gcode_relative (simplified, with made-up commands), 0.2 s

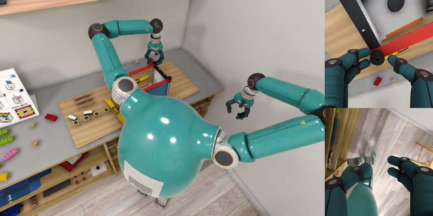R 298 -242 265, 3 1 -100, -6 -100 -1, 31, tips 0 -25 145, 12 23 147, -12 23 147. L 427 313 261, 0 0 -100, -54 84 0, 31, tips 0 24 146, 12 -23 146, -12 -23 147. Base. Camera -393 -124 1001, 56 23 -79, 48 -88 8

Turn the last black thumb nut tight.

T1 G91 G1 X0.0 Y0.0 Z0.0 A0.0 B0.0 C0.0 S30.5
T2 G91 G1 X0.0 Y0.0 Z0.3 A-0.1 B0.0 C0.8 S30.0
